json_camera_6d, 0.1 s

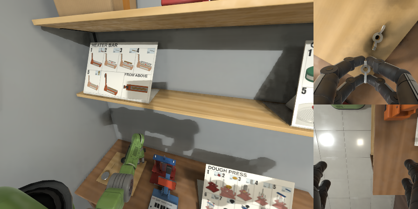R 611 603 229, 0 87 49, 29 -47 83, 126, tips 18 -74 147, 18 74 147, -18 74 147, -18 -74 147. L -134 465 865, 0 87 50, -26 -48 84, 0, tips 18 7 146, 18 -8 146, -18 -7 147, -18 7 147. Base. Camera 871, 0 -87 -49
{"right": {"position": [0.611, 0.603, 0.229], "rotation": [-0.958, -0.142, 0.250, 0.287, -0.472, 0.834], "gripper": 0.126, "thumb": [0.018, -0.074, 0.147], "index": [0.018, 0.074, 0.147], "middle": [-0.018, 0.074, 0.147], "ring": [-0.018, -0.074, 0.147]}, "left": {"position": [-0.134, 0.465, 0.865], "rotation": [-0.966, 0.127, -0.224, -0.257, -0.480, 0.839], "gripper": 0.000, "thumb": [0.018, 0.007, 0.146], "index": [0.018, -0.008, 0.146], "middle": [-0.018, -0.007, 0.147], "ring": [-0.018, 0.007, 0.147]}, "base": [0.000, 0.000, 0.000]}

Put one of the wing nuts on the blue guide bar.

{"right": {"position": [0.611, 0.603, 0.229], "rotation": [-0.958, -0.142, 0.250, 0.287, -0.473, 0.833], "gripper": 0.126, "thumb": [0.018, -0.074, 0.147], "index": [0.018, 0.074, 0.147], "middle": [-0.018, 0.074, 0.147], "ring": [-0.018, -0.074, 0.147]}, "left": {"position": [-0.133, 0.453, 0.858], "rotation": [-0.966, 0.127, -0.224, -0.257, -0.478, 0.840], "gripper": 0.000, "thumb": [0.018, -0.003, 0.141], "index": [0.018, 0.006, 0.140], "middle": [-0.018, 0.009, 0.139], "ring": [-0.018, -0.009, 0.138]}, "base": [0.000, 0.000, 0.000]}
